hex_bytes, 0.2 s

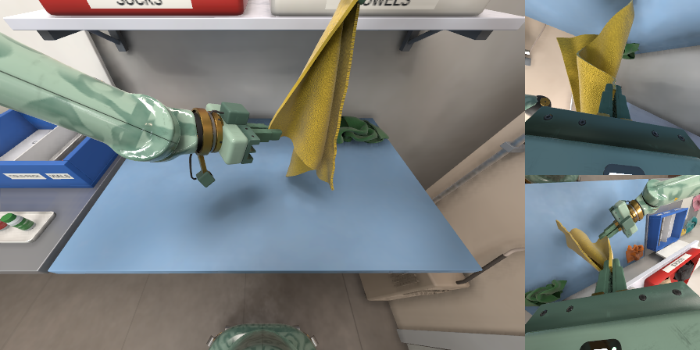R 105 11 275, -52 85 10, -85 -51 -9, 3. L 21 214 288, 80 36 48, -50 -3 87, 3. Base. Head 0 50. Camera 1229, 0 77 64, 100 0 0

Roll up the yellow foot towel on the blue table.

8407D77DE7FB7D9934FFF7E581973481D88A8B8FFF800800800800800
